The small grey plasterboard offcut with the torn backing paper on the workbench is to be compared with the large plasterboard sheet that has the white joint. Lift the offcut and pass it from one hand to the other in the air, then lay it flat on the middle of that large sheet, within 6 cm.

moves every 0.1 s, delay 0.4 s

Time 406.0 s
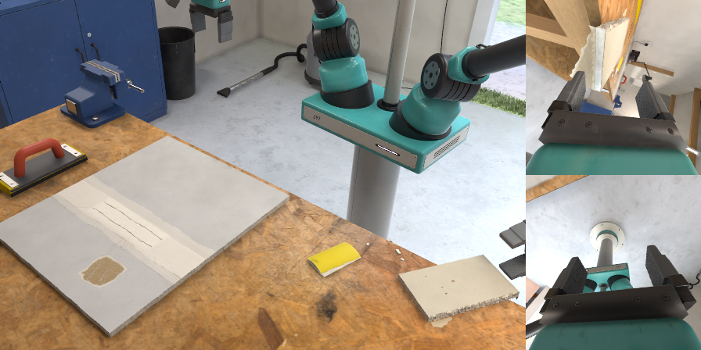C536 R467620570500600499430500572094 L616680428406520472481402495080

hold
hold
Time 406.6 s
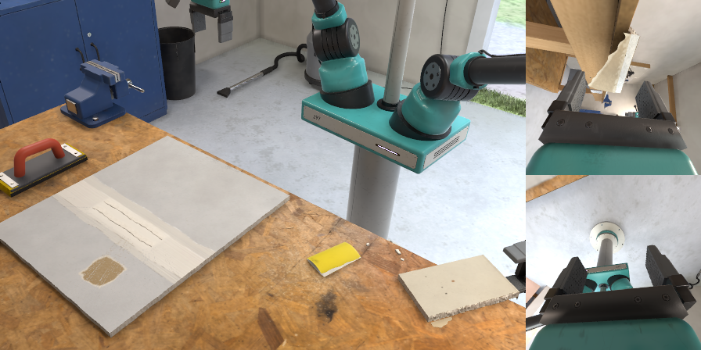C536 R467620570500600499430500572094 L618689428405500469500400500080

L473500490500501500500
L475500491
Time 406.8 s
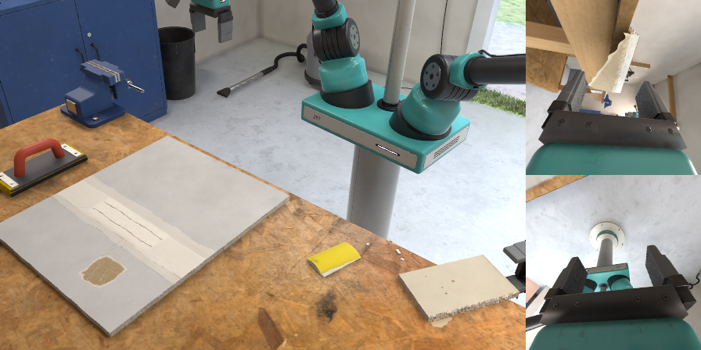C536 R467620570500600499430500572094 L617689428405500469500400500080

L483500494500500500485
L491498497
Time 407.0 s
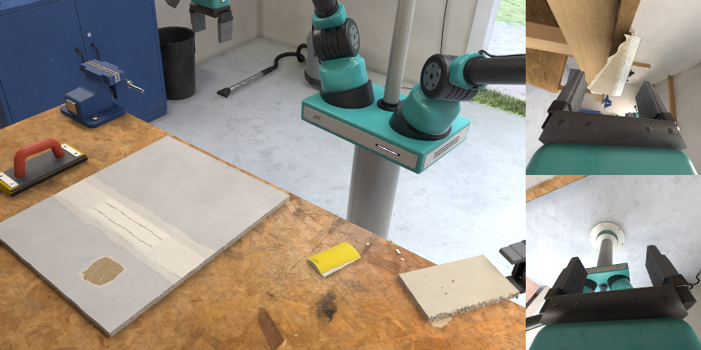C536 R466620570500600499430500572094 L614689427405500469500400500080

L497496499500500500474
L500494500
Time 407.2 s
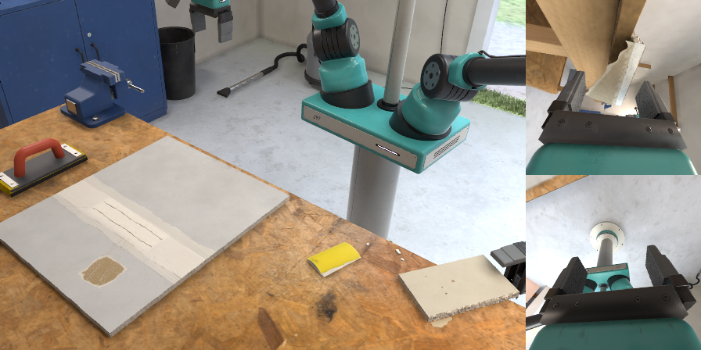C536 R467620570500600499430500572094 L609689425405500470500400500080

L500494500500500500477
L500495500
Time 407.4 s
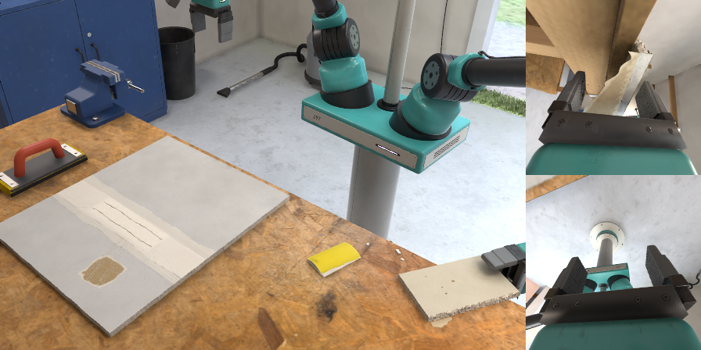C536 R467620570500600499430500572094 L604689424405500470500400500071

L500495500
hold
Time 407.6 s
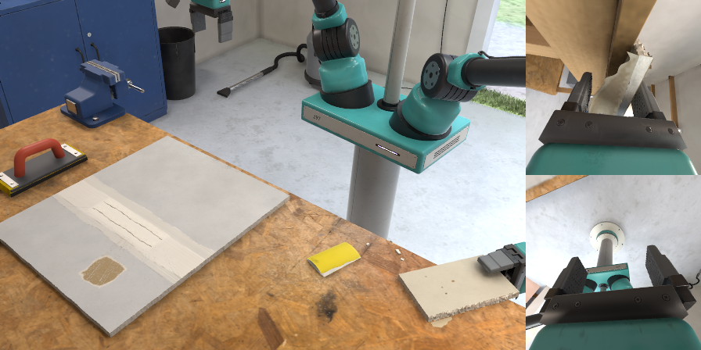C536 R467620570500600499430500572094 L604688424405500470500400500053

hold
L500500500500500500475
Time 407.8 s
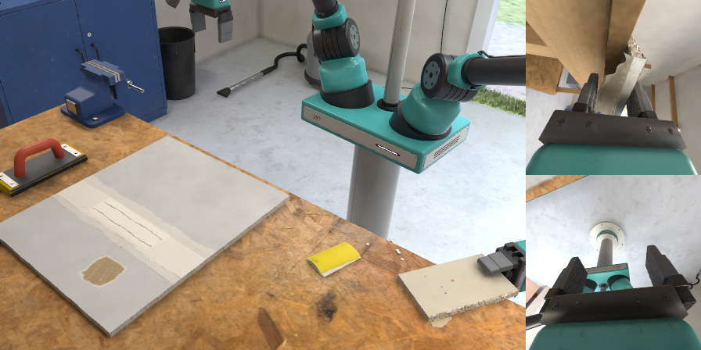C536 R467620570500600499430500572094 L604686424405500470500400500037

hold
hold
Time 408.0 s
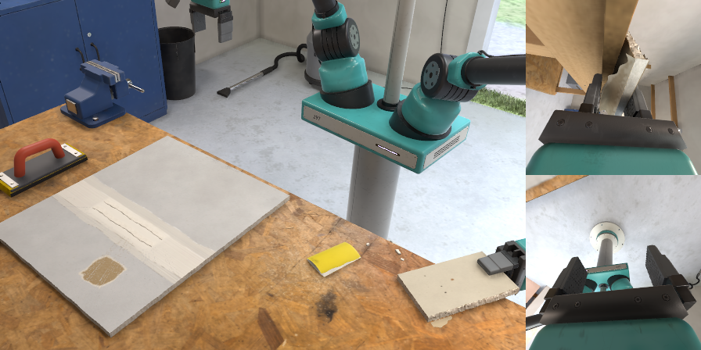C536 R467620570500600499430500572094 L604686424405500470500400500035

hold
L500501500500500500500
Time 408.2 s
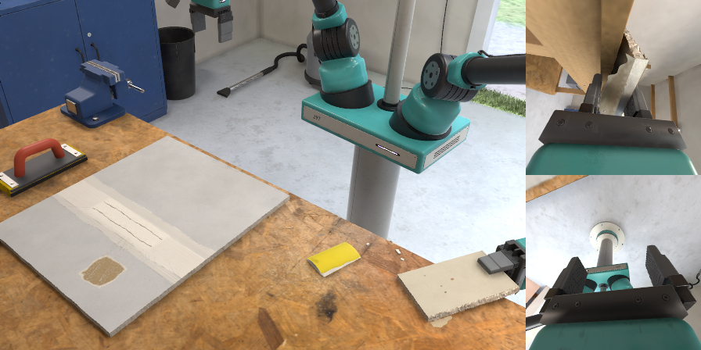C536 R467620570500600499430500572094 L604685424405500470500400500031

hold
hold
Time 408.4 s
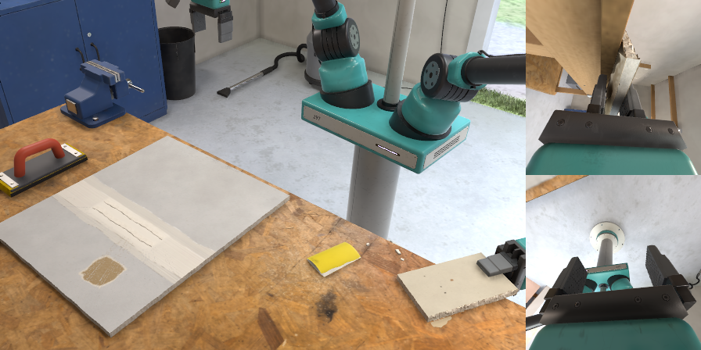C536 R467620570500600499430500572094 L604685424405500470500400500015

L500501500500500500506
hold
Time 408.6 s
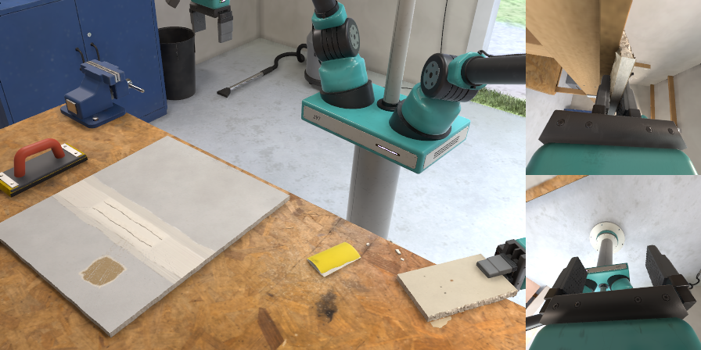C536 R467620570500600499430500572094 L604685424405500470500400500013

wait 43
R499502496498501499460 L500495500
R498505492496502498460 L499489500
R496509486492503497460 L493479501
R495511480489504496460 L486473502500501500500
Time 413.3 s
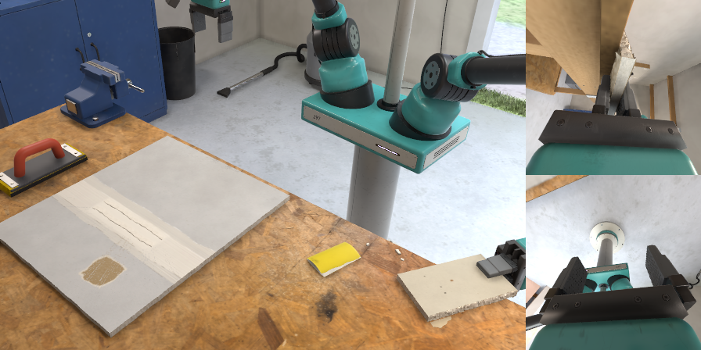C536 R467620570500600499430500572094 L604685424405499470501400500013

R493513477487505495468 L474470503
R493514476487505495500 L464471504500502501500
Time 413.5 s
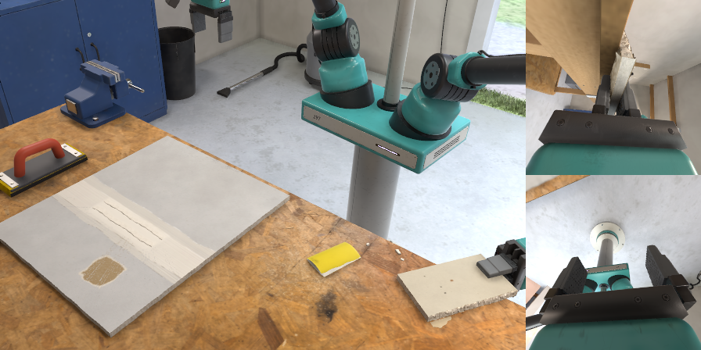C536 R466621569500600498431502572093 L604685424405500470500400500013

R493514476486506495500 L456474507499502501500
R494514475486506494500 L455481511499502500500
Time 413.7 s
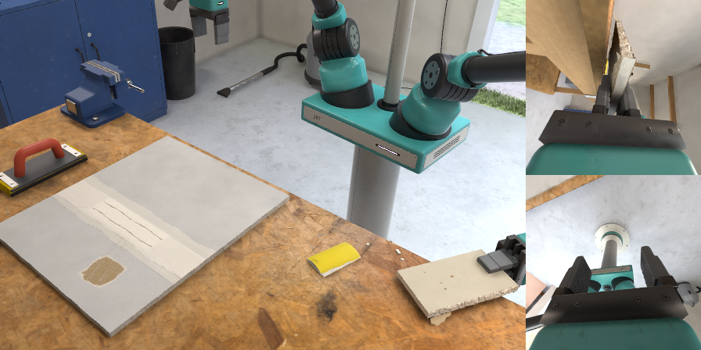C536 R465623565503600491433509574070 L602679424405500470500400500013

R493513476486505494500 L453489515500503501500
R492513476486505495500 L451495518500504501500
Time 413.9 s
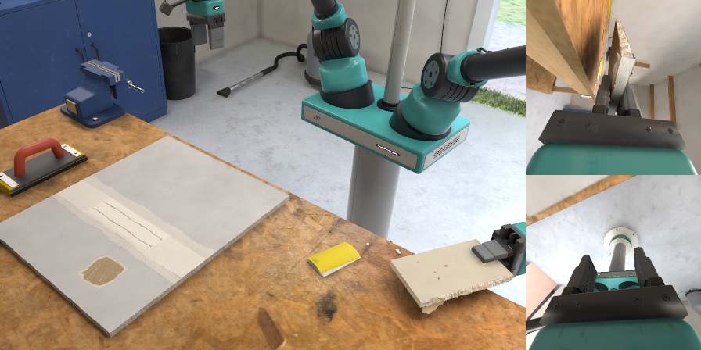C536 R464626560506598481437519575052 L595673425404501471499400500013

R493513475486506495500 L450498520500504501500
R493513476486506494500 L452499520500503500500
